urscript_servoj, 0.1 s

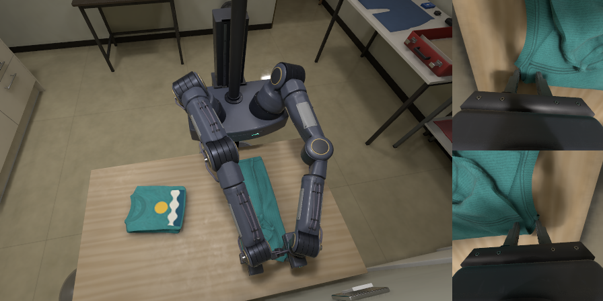R joints -12 90 -19 30 0 64 -78, 669 -75 18, 0 0 -100, 100 -1 0, 34. L joints 4 97 62 26 -87 79 -65, 675 75 18, 0 0 -100, -100 1 0, 34. Torso joints 579. Base. Camera 740 -195 969, -51 11 -85, 19 98 1
servoj([-0.2166, 1.5622, -0.3327, 0.5264, -0.0072, 1.1214, -1.3571]) # right
rq_move(176) # right
servoj([0.0618, 1.7008, 1.0836, 0.4489, -1.5112, 1.3809, -1.1370]) # left
rq_move(176) # left
set_torso([0.579])
set_base([0.000, 0.000, 0.0000])

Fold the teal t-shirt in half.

servoj([-0.2127, 1.5695, -0.3323, 0.5192, -0.0076, 1.1201, -1.3582]) # right
rq_move(178) # right
servoj([0.0614, 1.7059, 1.0815, 0.4442, -1.5105, 1.3764, -1.1396]) # left
set_base([0.000, 0.000, -0.0004])
